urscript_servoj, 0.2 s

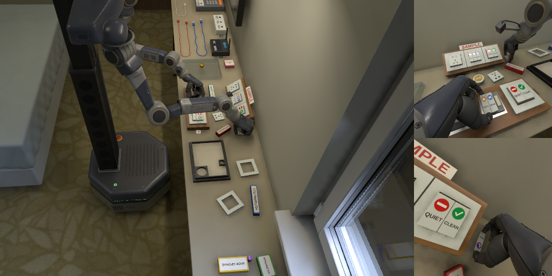R joints 33 36 -52 59 12 -50 26, 620 -256 15, 0 0 -100, 99 -17 0, 28, tips 15 17 124, 15 76 125, 6 44 69, -10 40 61, -21 40 55. L joints 34 -12 -57 97 2 -45 29, 403 -50 50, 0 -52 -85, -100 -1 1, 29, tips 14 -18 124, 15 -77 125, 6 -45 62, -10 -43 56, -22 -42 51. Torso joints 627. Base. Camera 255 -1356 1327, 11 63 -77, 99 -10 6
servoj([0.5712, 0.6200, -0.9017, 1.0364, 0.2034, -0.8650, 0.4588]) # right
rq_move(180) # right
set_thumb([0.015, 0.017, 0.124]) # right
set_index([0.015, 0.076, 0.125]) # right
set_middle([0.006, 0.044, 0.069]) # right
set_ring([-0.010, 0.040, 0.061]) # right
set_little([-0.021, 0.040, 0.055]) # right
servoj([0.5905, -0.2115, -0.9993, 1.6980, 0.0310, -0.7855, 0.5133]) # left
rq_move(179) # left
set_thumb([0.014, -0.018, 0.124]) # left
set_index([0.015, -0.077, 0.125]) # left
set_middle([0.006, -0.045, 0.062]) # left
set_ring([-0.010, -0.043, 0.056]) # left
set_little([-0.022, -0.042, 0.051]) # left
set_torso([0.627])
set_base([0.000, 0.000, 0.0000])

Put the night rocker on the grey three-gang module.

servoj([0.5699, 0.6210, -0.9017, 1.0332, 0.2056, -0.8657, 0.4579]) # right
rq_move(219) # right
set_thumb([0.016, 0.034, 0.122]) # right
set_index([0.017, 0.058, 0.122]) # right
set_middle([0.006, 0.044, 0.066]) # right
set_ring([-0.010, 0.040, 0.059]) # right
set_little([-0.020, 0.041, 0.054]) # right
servoj([0.5908, -0.2107, -1.0002, 1.6967, 0.0308, -0.7854, 0.5144]) # left
rq_move(219) # left
set_thumb([0.016, -0.031, 0.122]) # left
set_index([0.017, -0.064, 0.123]) # left
set_base([0.000, 0.000, 0.0002])
